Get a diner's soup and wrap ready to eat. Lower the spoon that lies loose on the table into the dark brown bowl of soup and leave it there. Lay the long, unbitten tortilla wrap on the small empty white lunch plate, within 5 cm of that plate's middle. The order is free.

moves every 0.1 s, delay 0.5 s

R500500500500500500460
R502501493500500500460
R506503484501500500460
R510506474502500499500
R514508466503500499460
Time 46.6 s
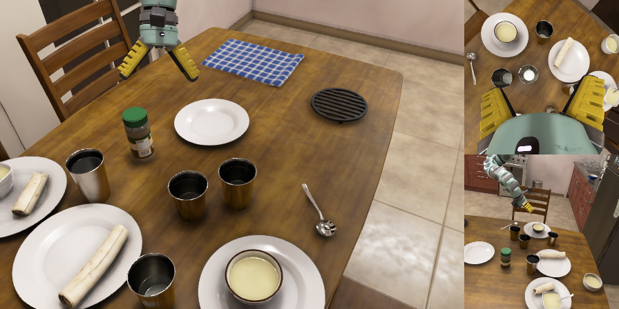C544 R460599408495585447406479474087e501550450

R515509464504500499460e498511482
R514508465504500498460e495513480
R513507467505500498463e492513480
R513507468506500499500e490512479
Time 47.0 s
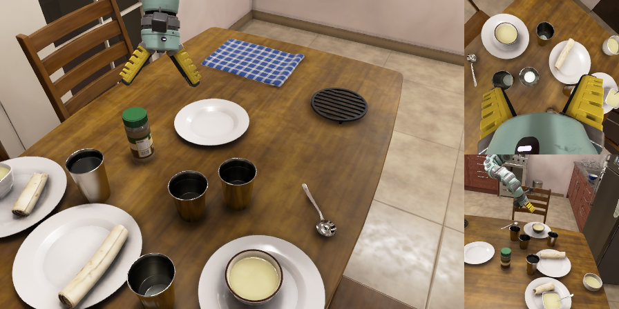C544 R462599403495585448406479474083e501550449

R513507468506500498500e492512474
R513507467505500498500e492511471
R515508465506500498500e491509469
R519510465507500498500e492508465
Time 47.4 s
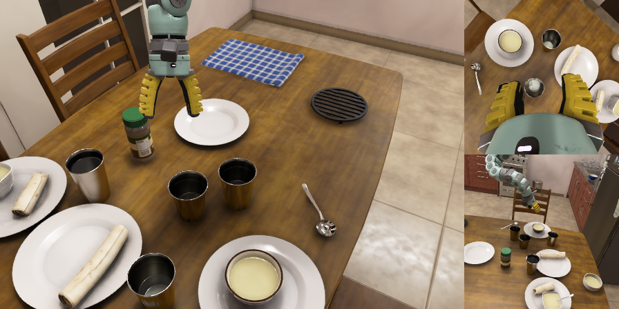C544 R468603388498588453405483473053e500555442

R522511462507500498500e489506463
R527513461507500498500e487504459
R533515463508500498500e490502458
R540517470508500497500e497501461
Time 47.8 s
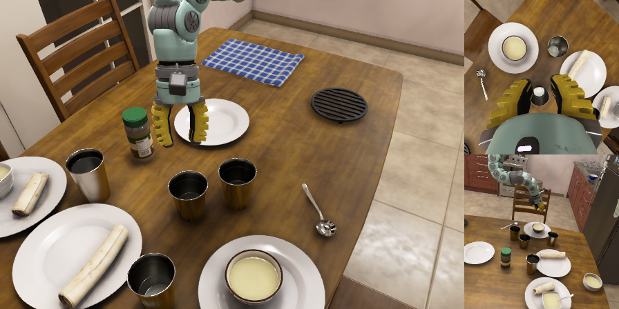C544 R474606373500592460405488472030e496560431

R544519482508500497500e504501468
R547519498508501498500e508502480
R547519513509501498500e510503490
R545517524509500497500e509502499
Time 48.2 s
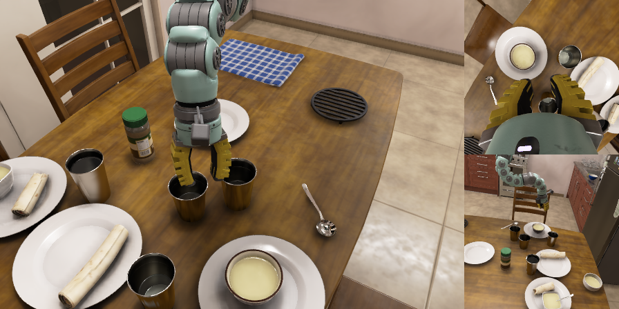C544 R485612357503596471404494471030e491563415

R540516531508500497500e507502504
R537514537508501498500e505503508
R535512540508501498500e504503508
R533511541508500497500e503502507
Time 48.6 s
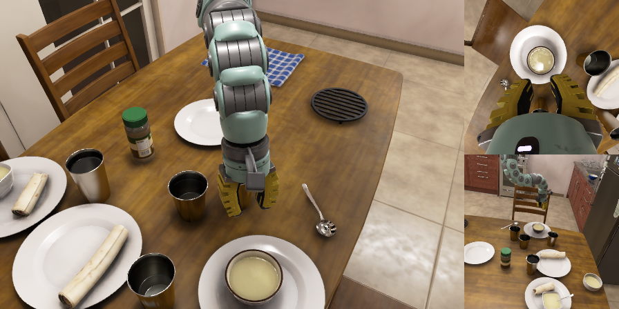C544 R505621351506598483404501472030e492563401

R531511542509500497500e504502505
R530511544508501498500e507504507
R529510542507501498500e512506512
R526509537505500498500
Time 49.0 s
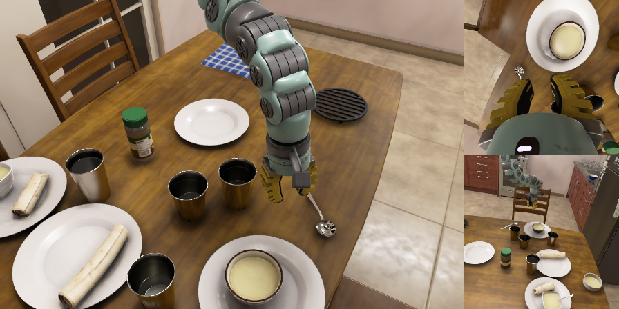C544 R522627366509599496404508473030e496565402

R524507530504500498500
R518505524
R512503517
R505502508
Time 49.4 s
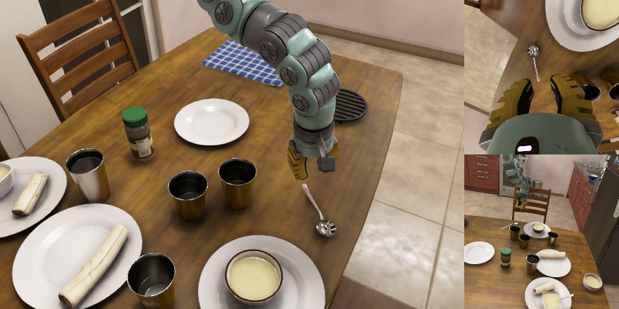C544 R536632385513599508404514475030e498566405

R502501502
hold
hold
hold
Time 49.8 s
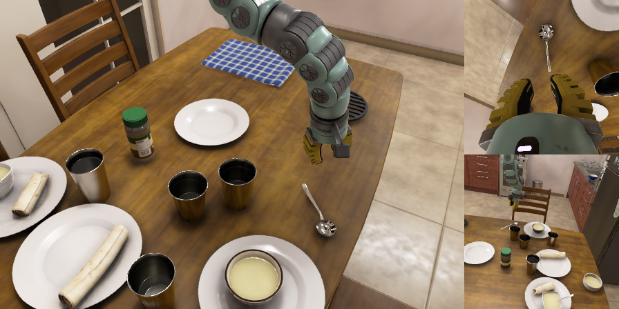C544 R545635397515598512404517476030e504568411

R500505500e500505498
R500512500e500512499
R500518500e500518500
R499523500e501521499
R500524500e501521499
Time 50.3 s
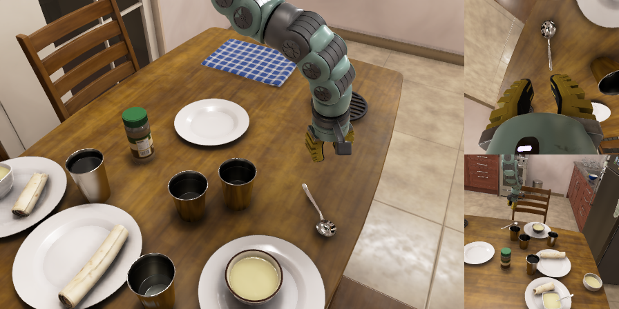C544 R545636398515598512404517476030e505569413

R500523500e501521500
R500520500e501521500
R500519500e500520500
R500519500e500520500
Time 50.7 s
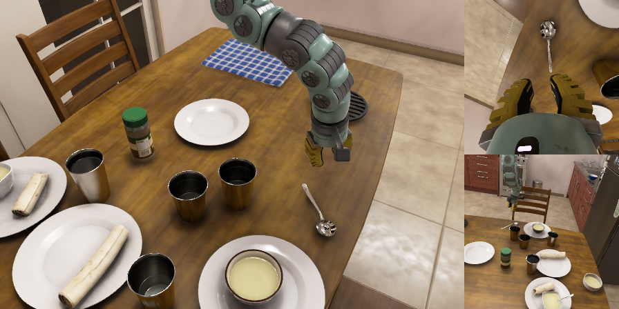C544 R546640398515598512404518476030e505573412

R500519500e500520500
R500519500e500520500
R500520500e500520500
R500520500e500520500
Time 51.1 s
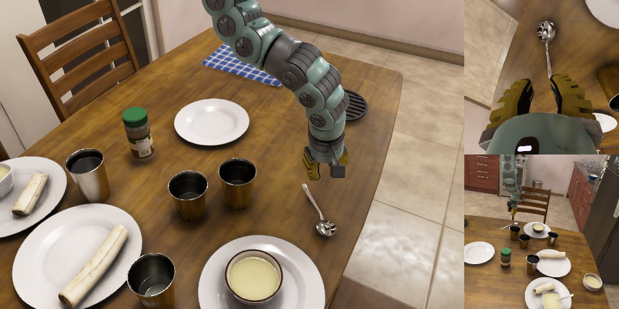C544 R545651398515598512404517476030e506583412

R500517500e500519500
R500512500e498517501
hold
hold
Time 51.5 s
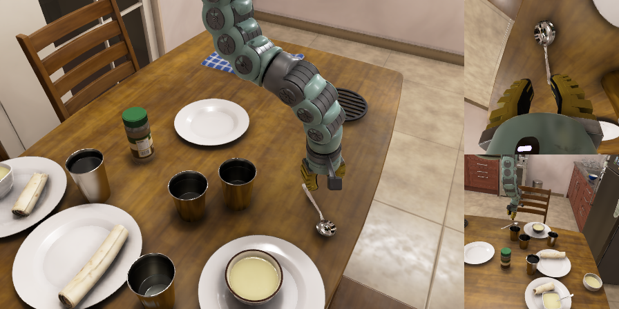C544 R546659398515598512404518476030e505591412

hold
hold
R500501500
hold
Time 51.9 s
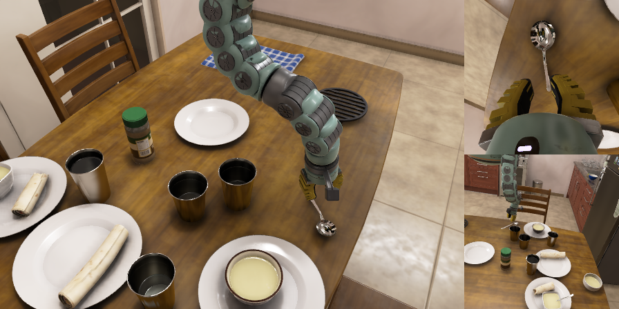C544 R546666398515598512405518476030e505599412

hold
hold
hold
hold
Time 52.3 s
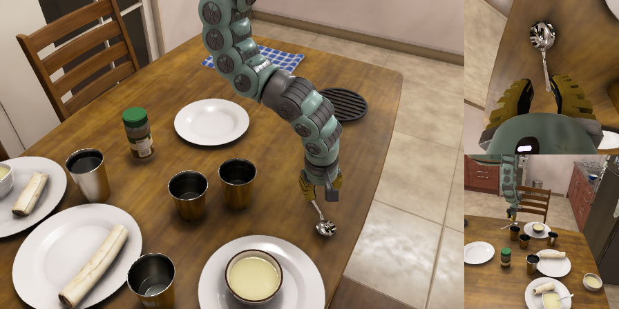C544 R545667398515598512404518476030e505600412

hold
R501508498500500500487
R503516495
R503522496
R501525498500501500500
R500523500
R499519500500500500500
R499514500
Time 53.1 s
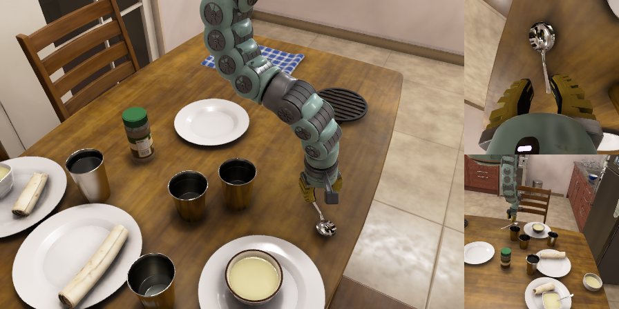C544 R546669398515598513404517476030e506600412

R500510500
R500506500
hold
hold
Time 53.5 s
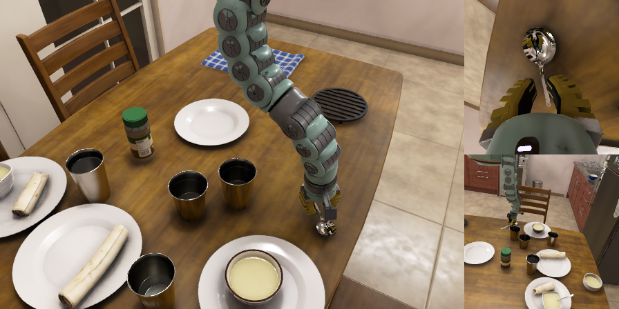C544 R546679397515598513404518477019e511603409

R500499502500500500481
R500499504
hold
hold
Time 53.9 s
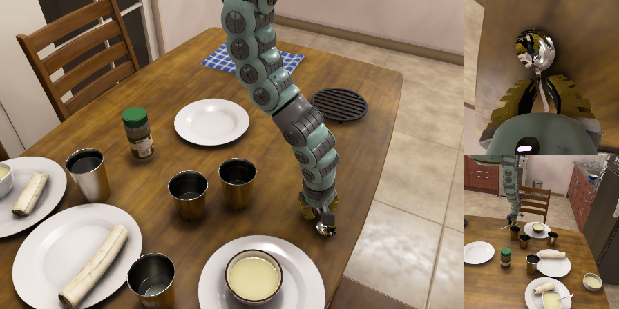C544 R546683397515598513404517477019e514604407

hold
hold
hold
R500499500
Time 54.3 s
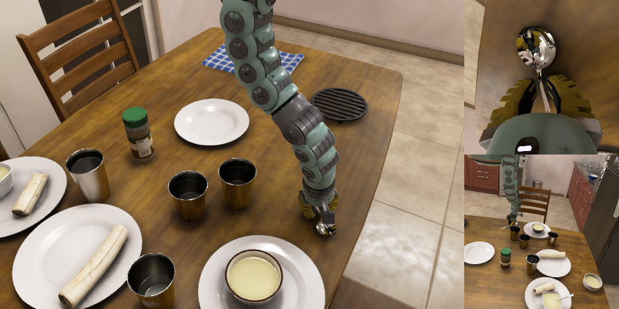C544 R546683398515598513404518477019e513604408

R500492500500502501500
R500483500501504501500
R500477499502508501500
R500475498503513501500
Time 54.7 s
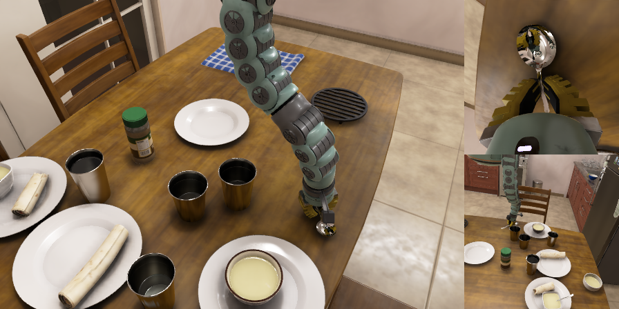C544 R546683398515598513404518477005e513604408

R499477497504516501500
R498479496505517501500
R499481494505518501500e493495498
R497483495505519501500e491495496
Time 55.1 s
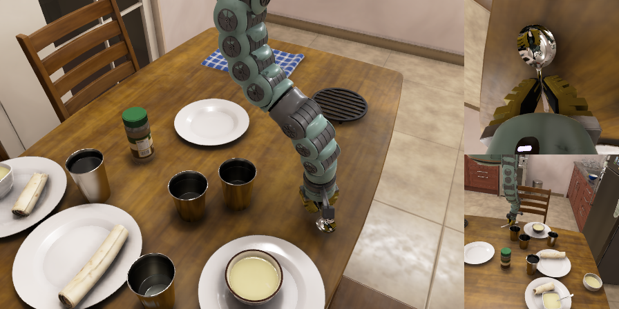C544 R546678398514598513403516481003e511603410

R497483493504518500500e489495494
R496484493505518500500e490495495
R496484491505518500500e491495496
R494486490505518500500e490495494
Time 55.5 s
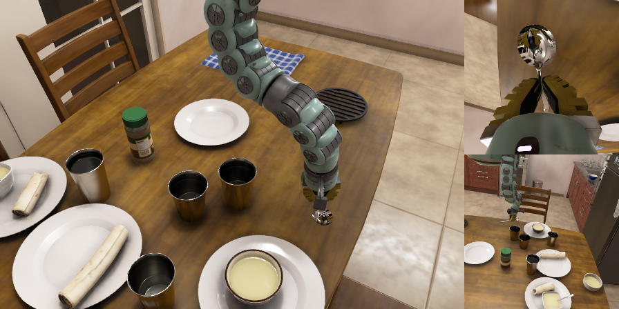C544 R545668396516597515401515505003e507601412

R493487490505518499500e490495495
R493488488504518499500e489495495
R493489488504518498500e488496494
R492491487504518498500
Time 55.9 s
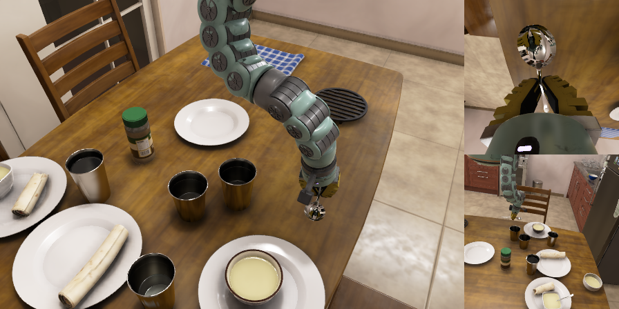C544 R544660394520596517407514533003e503598410

R491492487505518498500
R491493486504517498500
R490494485503517497500
R490495485503518497500
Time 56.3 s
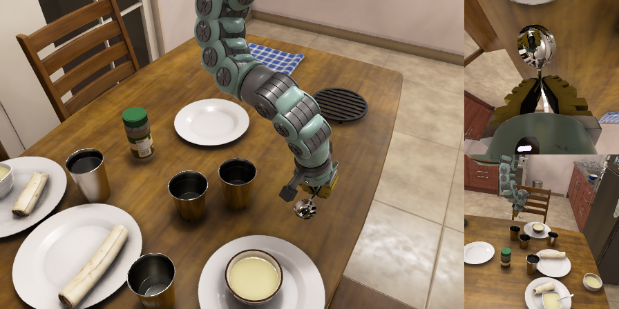C544 R541655389526595517419512558003e498596408

R491496485503518497500
R491497485503518497500
R490498485503518497500
R490498485503518496500
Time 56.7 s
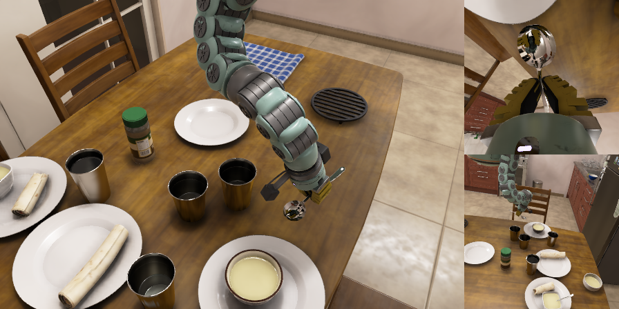C544 R537651383534593516438510578003e494595407

R490499485502518496500
R490500485502518496500
R490500485502517496500
R490499485501517496500
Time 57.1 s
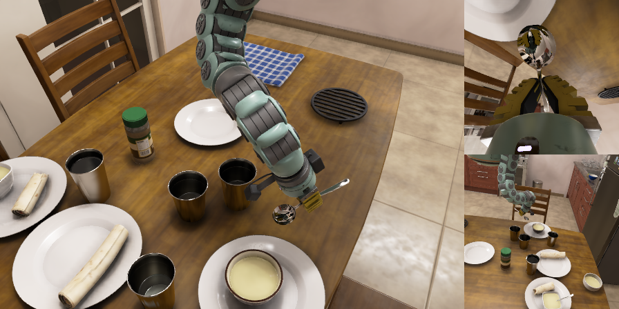C544 R532650376542590510462508592003e492595407

R490500485501518496500
R490500485501518496500
R490500485500518496500
R490501486500518496500
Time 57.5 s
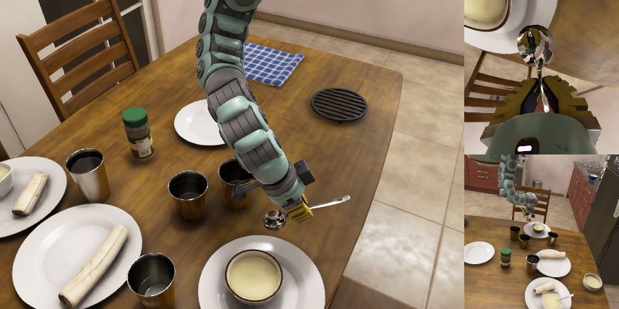C544 R528649370549587501489506599003e490596408

R490501486500518496500
R490500484499518496500
R490499484499518496500
R490500484499518496500
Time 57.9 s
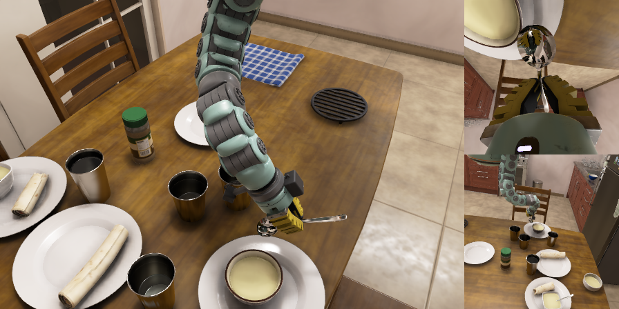C544 R523649363553584488515504599003e489596409

R489500484498518496500
R488501483498517496500
R488501482498516496500
R488502482499513497500
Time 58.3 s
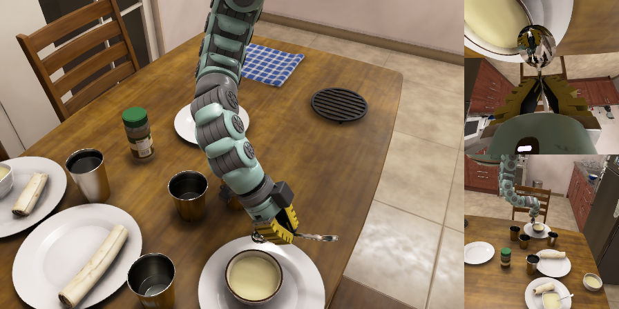C544 R519650356553580474542502591003e488597410

R490505485499509499500
R492507488499505500500
R496506496
hold
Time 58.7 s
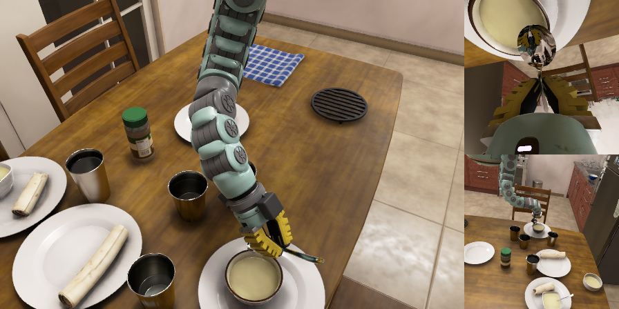C544 R514650349550576458564501577003e489599411

R500500500
hold
R500501499
R499507497499500499500
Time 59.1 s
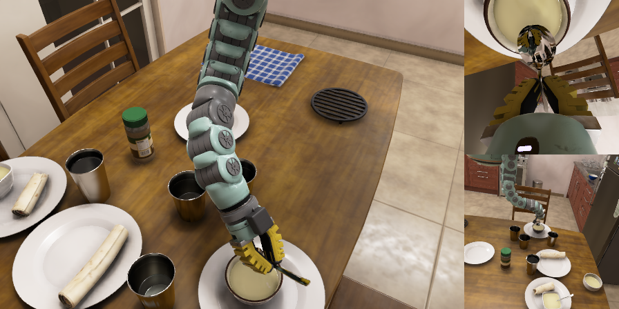C544 R510652343546574452572500569003e490600408

R498514496497500498500
R498516497497500498500
R499515499498500498500
R499514501499500498500
R499513500498500499500
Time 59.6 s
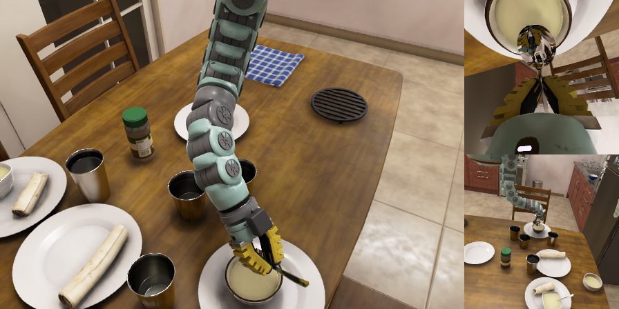C544 R510653343546575452572500569003e490600407

R500511499
R501512500500500500500
R500512501
R499511501
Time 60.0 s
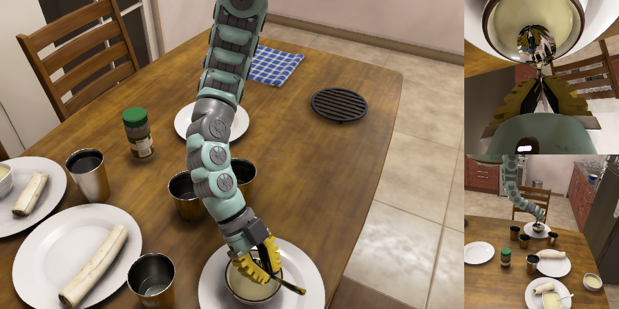C544 R510659341549571449572500569003e490602404

R500506500
hold
hold
hold
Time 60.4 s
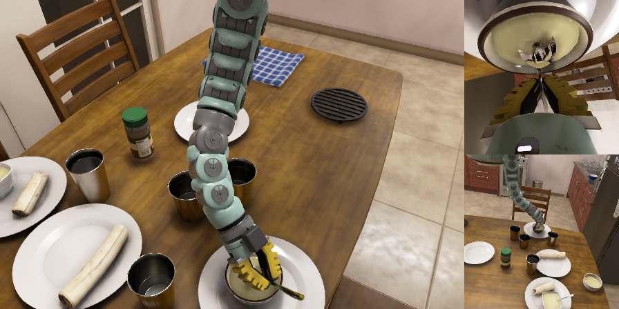C544 R510664341550569448572500569003e490603401

hold
hold
hold
hold
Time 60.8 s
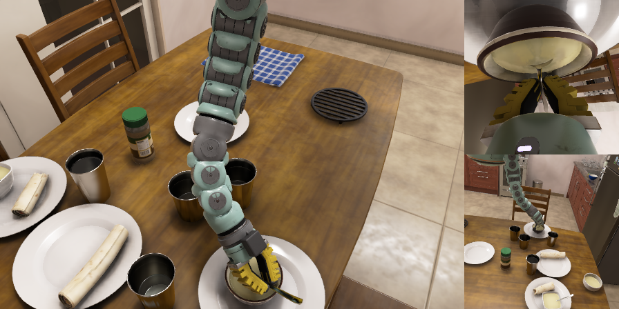C544 R509668341550569448572500569003e490603398

hold
hold
R500499500500500499540
R500499500500500499540
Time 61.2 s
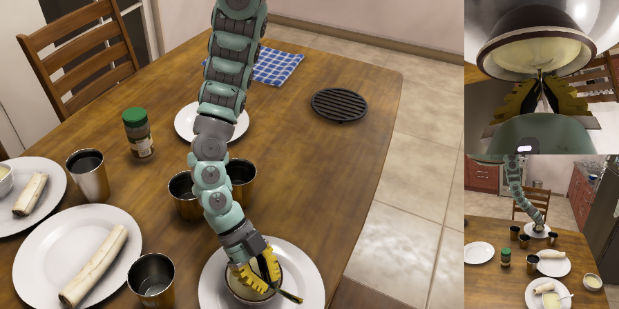C544 R509667341550569448572500569003e490603398

R500499500500500500540
R500499500500500500540
R500499500500500500540
R499498500500500500535
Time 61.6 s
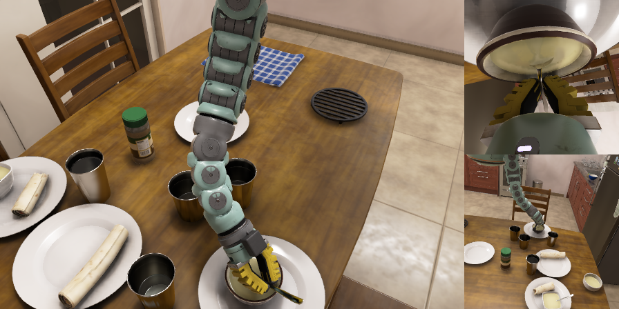C544 R509667341550569448572500569003e490603398

R500491500
R497483500500500501500
R485478503498497504500
R471477505495494509500
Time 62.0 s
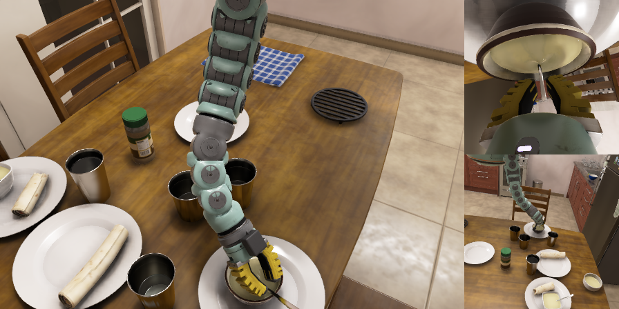C544 R509667341550569448572500569021e490603399

R459480508491487519500
R453483509488480527500
R448485510487476532500
R446485509487473535500
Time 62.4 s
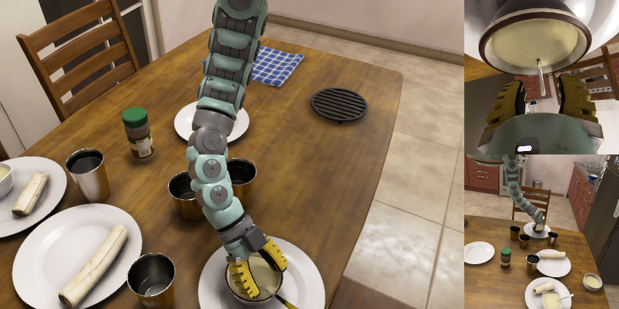C544 R509663341550569448572500569056e490602402

R447486509489472535500
R447488511492471535500
R447488511495470535500
R448488510497470535500
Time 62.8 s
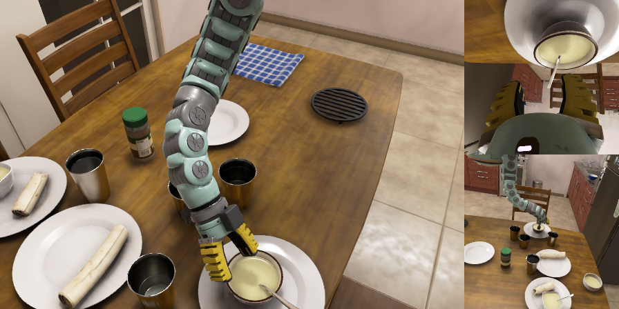C544 R496655344543574448559521578057e481598409

R448489510499470535500
R448489510501470534500
R447488510503469533500
R449489510505471531500e491492499
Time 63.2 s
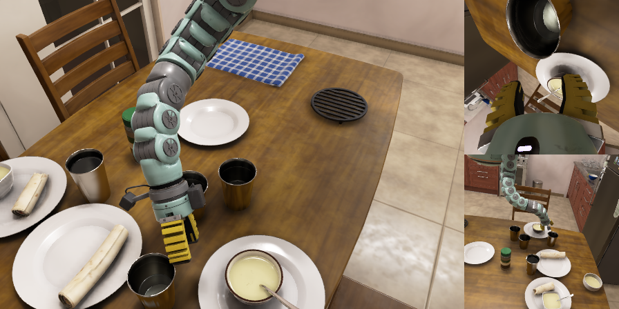C544 R470648349521583448497554584057e470591414

R456491509506477525500e494497498
R463493509505484518500e492496496
R470494507503490510500e493496496
R478494504501495505500e495499495
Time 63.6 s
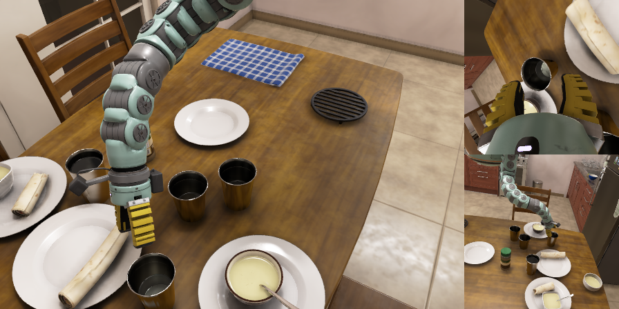C544 R448643354499587450437538567057e462583416

R489497502
R497500501
hold
hold
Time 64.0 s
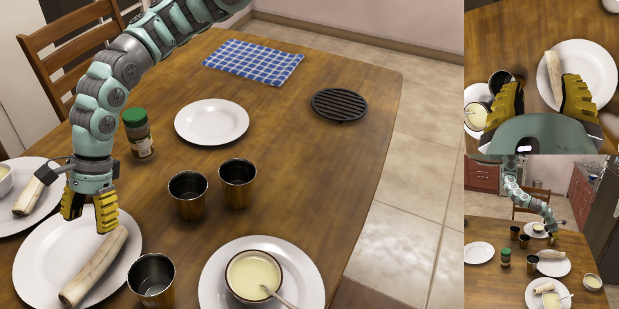C544 R428639357483587454409505541057e458580415

hold
hold
R500502500
R500507500e500507499
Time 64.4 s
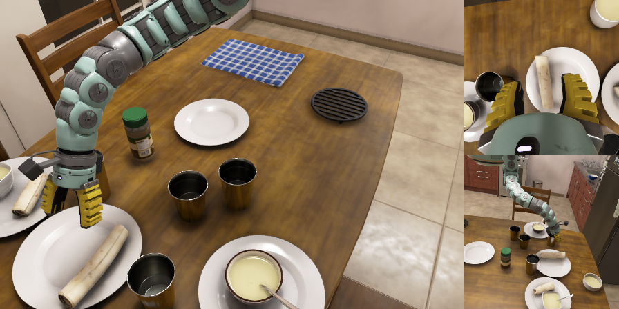C544 R422638359482587454407500537057e457579414

R500515499e500514499
R501522500e500520498
R500524500e501522498
R500520500e501520499
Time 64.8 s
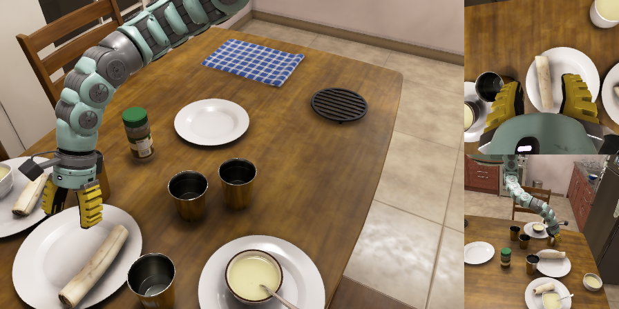C544 R422638359481587454407500537057e457579414

R500517500e500518500
R499518501e500518501
R500518500e500519500
R500518499e500518500
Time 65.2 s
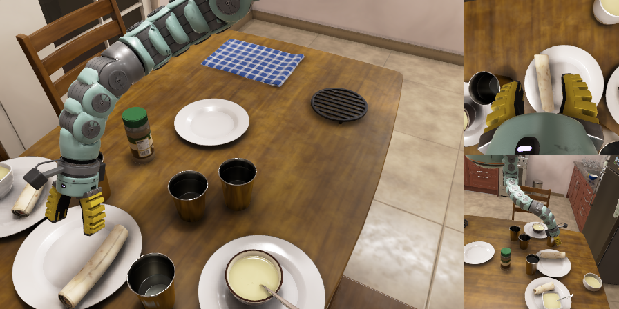C544 R422644358482587453407500537057e457585413

R500518501e500518500
R500516501e499517501
R500514500e499517502
R500509499e499513502
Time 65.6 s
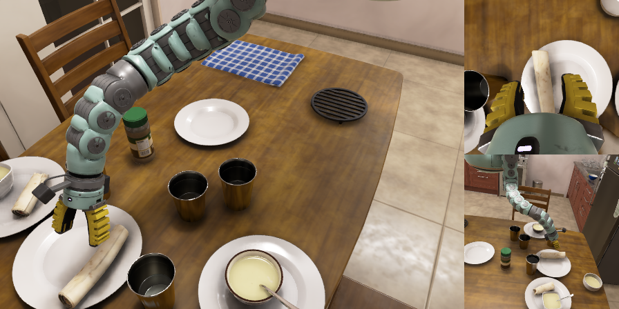C544 R422653359482587454407500537057e457593413

R500503499500500500500
hold
hold
hold
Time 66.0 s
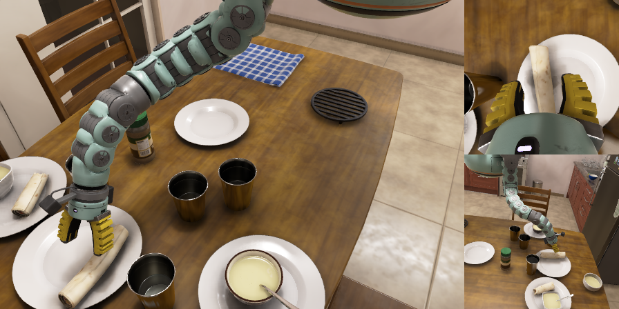C544 R422660359481587454407500537057e457601413

hold
R501508500
R502517500
R502523500
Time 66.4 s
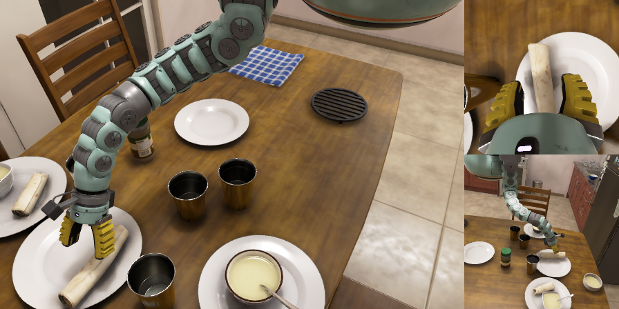C544 R422662359481587454407500537057e457604414

R501525501
R501523501
R501519501
R499513500
